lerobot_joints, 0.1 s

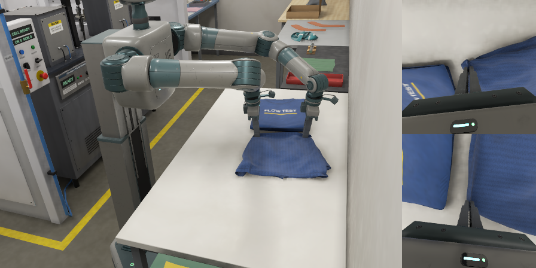R joints 89 -11 -117 93 -101 57 100, 462 206 852, 8 13 -99, 17 -98 -12, 4. L joints 80 29 -100 73 -93 82 -125, 676 242 854, -13 9 -99, 17 -98 -11, 5. Torso joints 772. Base. Camera 759 -1249 1687, -32 81 -49, 94 33 -7
{"right_j1.pos": 89.0, "right_j2.pos": -11.4, "right_j3.pos": -117.4, "right_j4.pos": 92.9, "right_j5.pos": -100.5, "right_j6.pos": 57.0, "right_j7.pos": 99.9, "right_grip.pos": 3, "left_j1.pos": 80.1, "left_j2.pos": 29.2, "left_j3.pos": -100.5, "left_j4.pos": 72.8, "left_j5.pos": -92.8, "left_j6.pos": 81.6, "left_j7.pos": -125.3, "left_grip.pos": 4, "t1.pos": 771.8, "forward.pos": 0.0, "left.pos": 0.0, "turn_left.pos": 0.0}

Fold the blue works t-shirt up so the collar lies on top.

{"right_j1.pos": 88.9, "right_j2.pos": -11.3, "right_j3.pos": -117.5, "right_j4.pos": 93.0, "right_j5.pos": -101.0, "right_j6.pos": 56.7, "right_j7.pos": 100.1, "right_grip.pos": 0, "left_j1.pos": 80.0, "left_j2.pos": 29.2, "left_j3.pos": -100.7, "left_j4.pos": 72.7, "left_j5.pos": -93.2, "left_j6.pos": 81.5, "left_j7.pos": -125.0, "left_grip.pos": 0, "t1.pos": 771.7, "forward.pos": 0.0, "left.pos": 0.1, "turn_left.pos": 0.0}
